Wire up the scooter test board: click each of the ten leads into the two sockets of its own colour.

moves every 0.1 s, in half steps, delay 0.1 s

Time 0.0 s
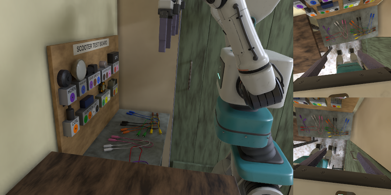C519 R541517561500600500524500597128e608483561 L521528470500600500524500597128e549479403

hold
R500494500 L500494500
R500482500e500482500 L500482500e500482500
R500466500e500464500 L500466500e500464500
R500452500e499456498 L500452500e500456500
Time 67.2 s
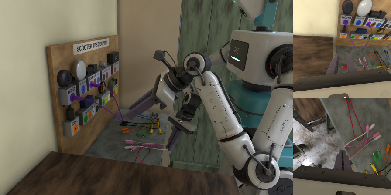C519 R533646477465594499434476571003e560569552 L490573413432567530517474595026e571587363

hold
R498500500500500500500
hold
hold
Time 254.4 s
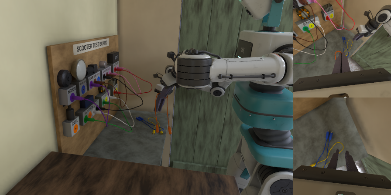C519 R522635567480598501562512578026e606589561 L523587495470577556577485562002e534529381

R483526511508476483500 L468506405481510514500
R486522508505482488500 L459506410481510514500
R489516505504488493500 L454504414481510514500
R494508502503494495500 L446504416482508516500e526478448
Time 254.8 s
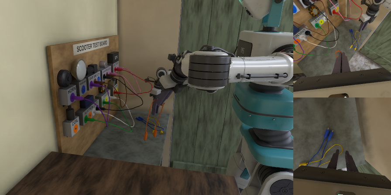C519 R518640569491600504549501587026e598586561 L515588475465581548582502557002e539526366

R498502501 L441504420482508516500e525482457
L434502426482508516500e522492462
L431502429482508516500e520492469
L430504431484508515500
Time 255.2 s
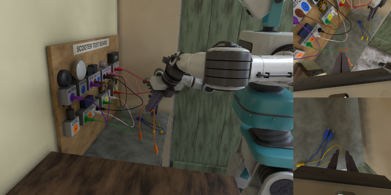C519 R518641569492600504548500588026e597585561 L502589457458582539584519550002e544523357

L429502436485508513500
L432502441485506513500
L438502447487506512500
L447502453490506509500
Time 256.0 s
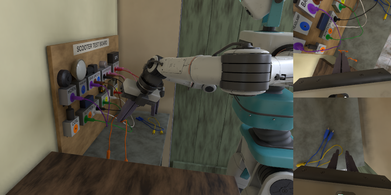C519 R518641569492600504548500588026e597585561 L477590435449581529584540537002e549522351

L483500486
L503510497
L525520507
L544530514499500498500
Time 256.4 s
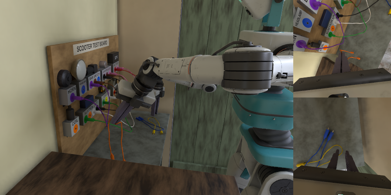C519 R518641569492600504548500588026e597585561 L475591433448581528584541536002e549523351

L556538521498500494500
L570544525498500492500
L582548530499500490500
L589552532499500490500
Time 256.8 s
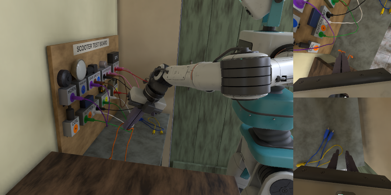C519 R518641569492600504548500588026e597585561 L489600437451583527585538536002e548527352

L589554532499500490500e485518519
L586558531499500490500
L581564528497502488500
L579570527497502488500
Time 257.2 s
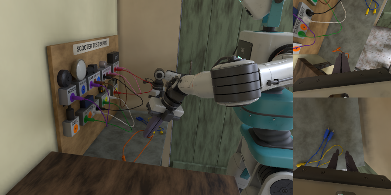C519 R518641569492600504548500588026e597585561 L508612444458587526588532535002e545532357

L574574526499500488500
L568580524499500490500
L561582522499500490500e490552536
L549580517498500492500e493546531
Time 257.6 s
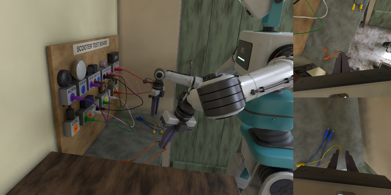C519 R518641569492600504548500588026e597585561 L524629450465591524590525535002e542544364

L538572514498500494500e497544526
L530560510501500496500e502538520
L521546506501500496500
L511526503
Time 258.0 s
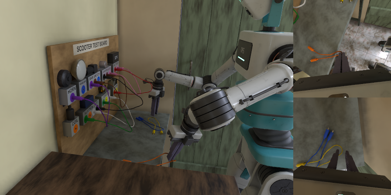C519 R518641569492600504548500588026e597585561 L532644453469592524591521535002e541552369

hold
L500500500
hold
hold
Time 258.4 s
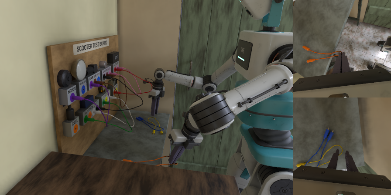C519 R518641569492600504548500588026e597585561 L533646453470592524592521535002e542553370

hold
hold
L500500500500500500520
hold
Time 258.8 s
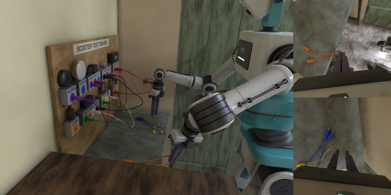C519 R518641569492600504548500588026e597585561 L533646453470592524592521535002e542553370

hold
hold
hold
hold
L500496500
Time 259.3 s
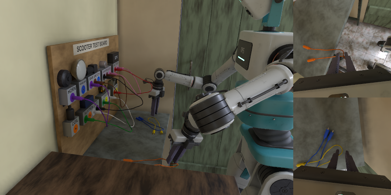C519 R518641569492600504548500588026e597585561 L533646453470592524592521535022e542553370

L500484500
L500468500
L500454500
L500448500
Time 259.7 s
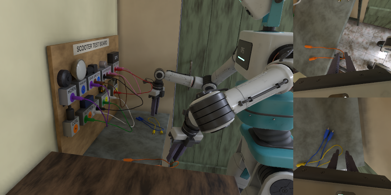C519 R518641569492600504548500588026e597585561 L533641453470592524592521535022e541549368

L500452500
L500460500
L498476501
hold
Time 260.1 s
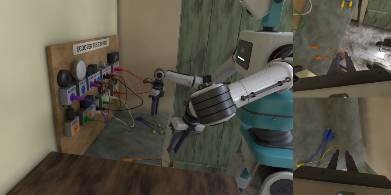C519 R518641569492600504548500588026e597585561 L533631453470592524591521535022e541545367

hold
L500500500
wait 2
R496508501 L499500519500502500495e489496520
R493518504 L497500540500506500500
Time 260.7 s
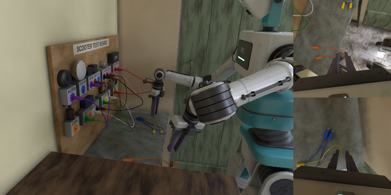C519 R518641569492600504548500588026e597585560 L533631454470592524592521535022e540545369

R493524504 L495502566502510499500
R496522501 L495502583504514499500
R498518501 L495500595505516496500
R501514502500500500474 L493500604505518496500e482500580
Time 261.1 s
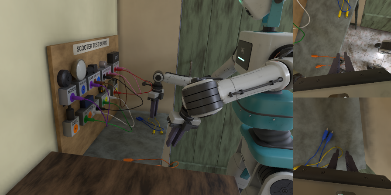C519 R517646569492600504548500588026e596586559 L532632469473592528594519527017e535546382

R500508500 L494500608506520498500e487500583
L494500606506522498500e492500579
L496500606506522498500
L494500606506522498500
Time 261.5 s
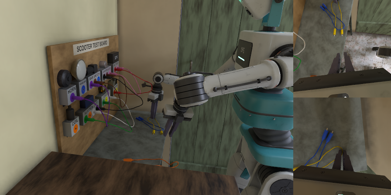C519 R516647569492600504548500588002e596586559 L530632493480592535598516512017e533546401

L496504606506520498500
L495506604506520498500
L499512596506518498500
L502518585506514498500e524518568
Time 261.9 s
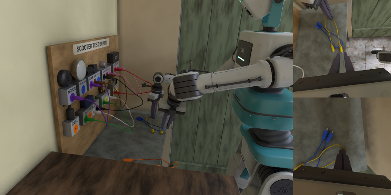C519 R516647569492600504548500588002e596586559 L530633516488591540599515497017e537550419

L504520563504510499500e523514556
L504518541502506499500
L501512518
L499504504
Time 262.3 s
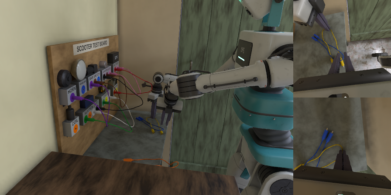C519 R516647569492600504548500588002e596586559 L531636528492590543599513491017e541553428

hold
hold
hold
L499510504
L500518506
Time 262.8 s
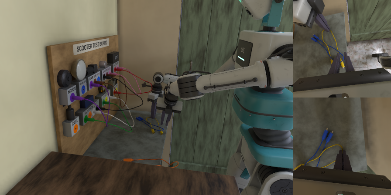C519 R516647569492600504548500588002e596586559 L531637528491590543599514491017e541553428

L501522504
L501522502
L502522501
L506518498
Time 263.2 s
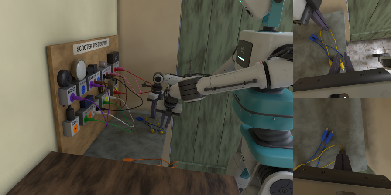C519 R516647569492600504548500588002e596586559 L531642529492590543599513491017e543556430

L508514498
L510510497
L508506500
hold
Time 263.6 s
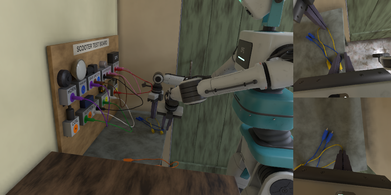C519 R516647569492600504548500588002e596586559 L533644529491590543599514491017e543558429

L500500500
L500500500500500500483
hold
L500500500
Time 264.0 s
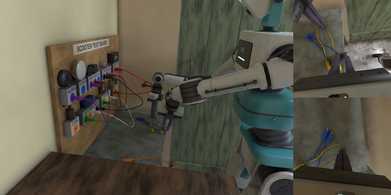C519 R516647569492600504548500588002e596586559 L533645529491590543599514491017e543558429

hold
hold
hold
hold
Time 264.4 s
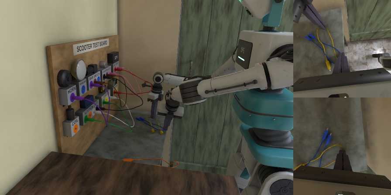C519 R516647569492600504548500588002e596586559 L533645529491590543599514491000e543558429

hold
L498500501500500500513
hold
hold
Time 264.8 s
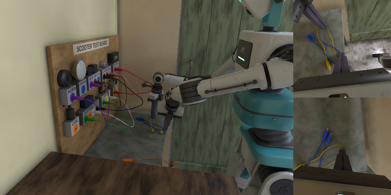C519 R516647569492600504548500588002e596586559 L533645529491590543599514491013e543558429

hold
L501504498
L500508494
L498510494500500500487
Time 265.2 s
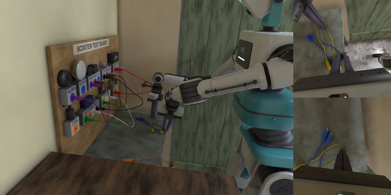C519 R516647569492600504548500588002e596586559 L533645528491590543599514491013e543558429

hold
hold
hold
hold
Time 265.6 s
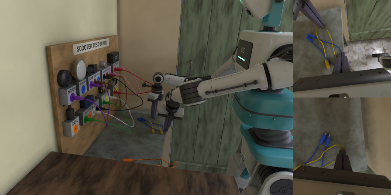C519 R517647569492600504548500588002e597586559 L533646528492590543599513491002e543558429

hold
L490486501
L486466502502498501500
L487444504508490498500e480470483
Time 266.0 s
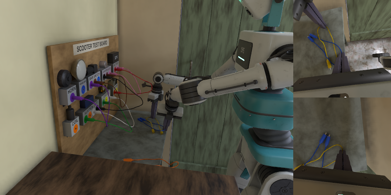C519 R517647569492600504548500588002e596586559 L532642528491589544599514492002e542556428

L481430506511482495500
L476422509515478494500
L474420512517476493500
L470420517517474493500
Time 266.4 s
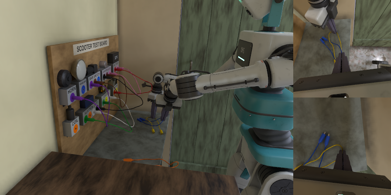C519 R517647569492600504548500588002e596586559 L527625530487585552599509509002e538550422

L467422522519472492500
L465424529519474494500e493476496
L463426530515476495500
L467424529512482497500
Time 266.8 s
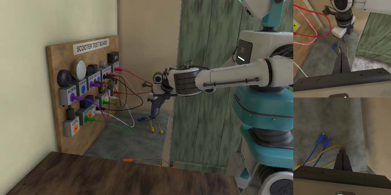C519 R517647569492600504548500588002e596586559 L519608535480578559596502529002e536545421

L469424524508490498500
L481422514504496499500
L496424501
L502436493e493462490
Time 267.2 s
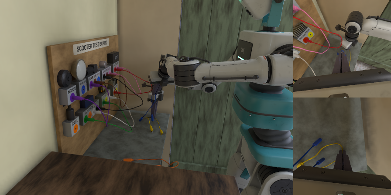C519 R517647569492600504548500588002e596586559 L515591538478576561594500534002e535538422

L506452492
L503474495
hold
L498500501
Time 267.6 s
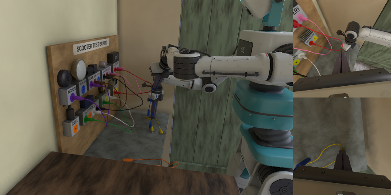C519 R517647569492600504548500588002e596585559 L516584537478576561594500534002e535534421

L500500500
hold
hold
hold
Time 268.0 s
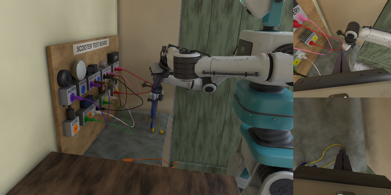C519 R517647569492600504548500588002e596585559 L516584537478576561594500534002e534534421

hold
hold
hold
hold
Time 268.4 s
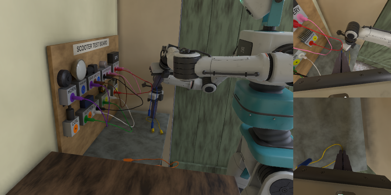C519 R517647569492600504548500588002e596585559 L516584537478576561594500534002e534534421

hold
hold
hold
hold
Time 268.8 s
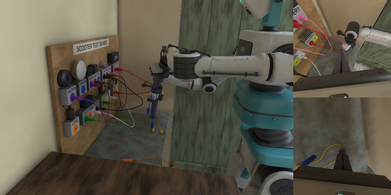C519 R517647569492600504548500588002e596585559 L516584537478576561594500534002e534534421

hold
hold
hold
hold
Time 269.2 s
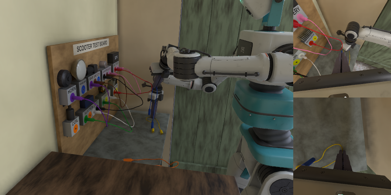C519 R517647569492600504548500588002e596585559 L516584537478576561594500534002e534534421

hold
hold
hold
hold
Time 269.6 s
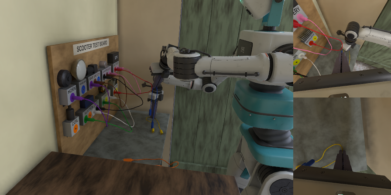C519 R517647569492600504548500588002e596585559 L516584537478576561594500534002e534534421

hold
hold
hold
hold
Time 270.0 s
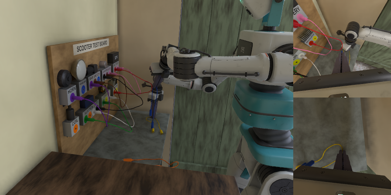C519 R517647569492600504548500588002e596585559 L516584537478576561594500534002e534534421

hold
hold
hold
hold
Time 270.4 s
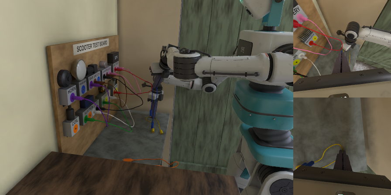C519 R517647569492600504548500588002e596585559 L516584537478576561594500534002e534534421

L503496491
L509492481498498501500
L512488471498496501500
L516486464496496501500
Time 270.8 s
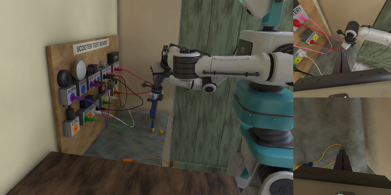C519 R517647569492600504548500588002e596585559 L517583533477577560593501536002e534533417

L519484457497496503500
L518484447497494503500
L516484435495492504500e492480452
L514486427494490502500e494476445
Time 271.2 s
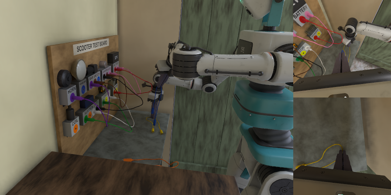C519 R517647569492600504548500588002e596586559 L521579521472577557592504540002e532529408

L509492418493490504500e496478438
L500498410491488505500
L489504407491488505500
L477510409493488504500
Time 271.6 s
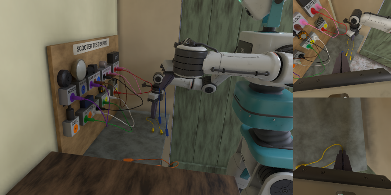C519 R517647569492600504548500588002e596586559 L522578502464579550588510547002e532526394

L464512413493486504500
R502502501 L453512418491486505500e510496443
R504490499 L442512425491488505500e512494449
R508476493 L437510435493488504500e512496455
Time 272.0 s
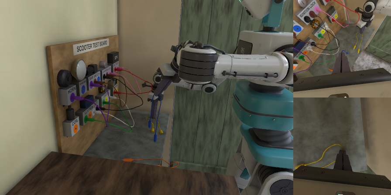C519 R517646569493600504548500588002e597586559 L512580483457580542582515555002e534526380

R509460487 L435508444493490506500e511496466
R512450484501500502500 L438504454495490506500
R513442480498504507500 L445504462497492503500
R513434475495510512500 L451502469497494503500
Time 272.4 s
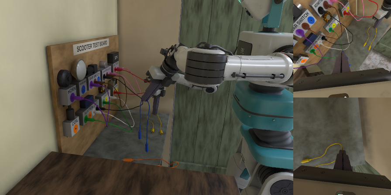C519 R520636566489599504549501587002e600587561 L498582473452580536578520560002e536526374

R514428469494516516500 L459502475497494503500
R510424464495520518500 L465502479
R506424458494522521500e515506495 L475502485498498501500
R503424455494522523500e518494511 L485504490498498501500
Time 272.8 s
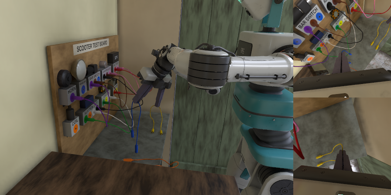C519 R522619558475597503560513579002e605589561 L490582468450580533576522562002e537526372

R500426452493522525500e517484528 L501510502
R499430448493524525500e510478535 L519520515
R496430445493524525500e503474532 L535530527499500498500
R491432442491524526500e493474525 L544540535499500496500
